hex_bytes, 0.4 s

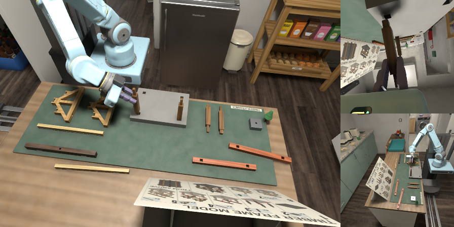R -105 600 518, 83 55 -12, 13 2 99, 17. Camera 727, 3 80 60, 100 -4 0

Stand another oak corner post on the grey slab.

80981281E80582182BFFF
